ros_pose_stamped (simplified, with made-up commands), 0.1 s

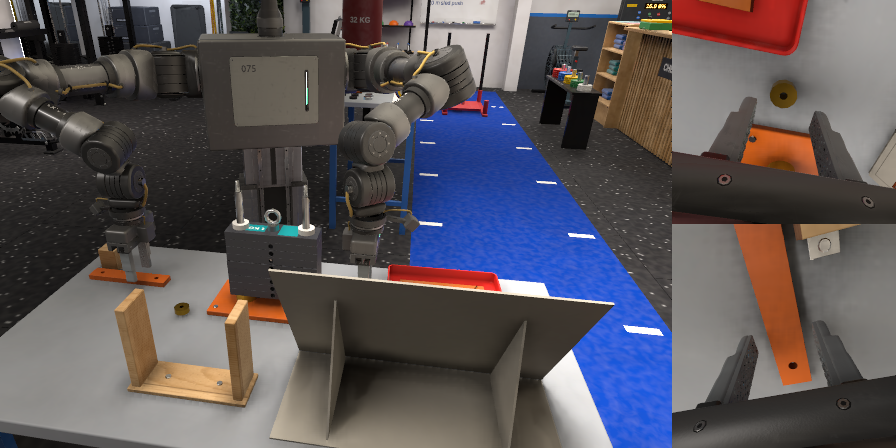R 374 -341 32, 0 0 -100, -93 36 0, 51. L 569 123 65, 0 0 -100, 93 -38 0, 49. Base. Camera 1349 -108 591, -88 19 -44, 21 98 1
right_pose: {position: {x: 0.3738, y: -0.3408, z: 0.0318}, orientation: {x: -0.565, y: 0.825, z: 0.000, w: 0.000}}
right_gripper: {position: 0.0507}
left_pose: {position: {x: 0.5686, y: 0.1229, z: 0.0648}, orientation: {x: 0.829, y: 0.559, z: 0.001, w: 0.001}}
left_gripper: {position: 0.0491}
base: {forward: 0.0000, left: 0.0000, turn_left: 0.000}

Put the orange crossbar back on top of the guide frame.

right_pose: {position: {x: 0.3740, y: -0.3400, z: 0.0176}, orientation: {x: -0.564, y: 0.826, z: 0.000, w: 0.002}}
left_pose: {position: {x: 0.5686, y: 0.1229, z: 0.0649}, orientation: {x: 0.829, y: 0.559, z: 0.001, w: 0.002}}
base: {forward: 0.0001, left: 0.0000, turn_left: 0.000}
